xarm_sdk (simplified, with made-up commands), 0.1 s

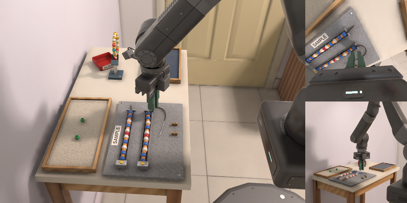R 491 -89 44, 0 1 -100, -46 -89 0, 9. Base. Camera 443 575 637, 6 -75 -66, -100 -7 0
arm.set_servo_cartesian([490.9, -89.3, 43.5, -179.7, 0.2, -27.7])
arm.set_gripper_position(66)
base.move(0.0, 0.0, 0.0)

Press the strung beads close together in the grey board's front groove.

arm.set_servo_cartesian([496.9, -102.9, 42.2, -179.7, 0.3, -13.7])
arm.set_gripper_position(72)
